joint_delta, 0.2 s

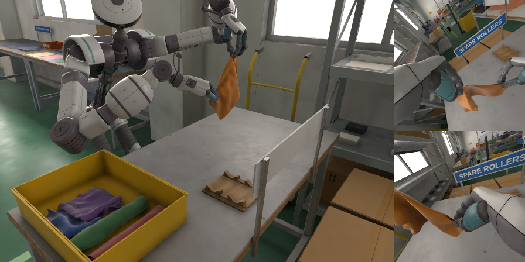R joints 84 37 -43 120 48 -67 90, 736 24 1077, 10 78 -62, 99 -13 0, 0, tips 21 48 154, 30 64 155, 6 63 154. L joints 135 49 -74 107 77 -92 52, 733 173 1243, -1 1 -100, -100 7 1, 0, tips 22 -52 151, 29 -69 154, 6 -65 152. Torso joints 388. Base. Camera 1429 -954 1465, -57 71 -42, 78 63 1

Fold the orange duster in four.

R492507510508494505511517t500488499i499513499m500516500 Lt503478491i500517493m501503499 B500500500
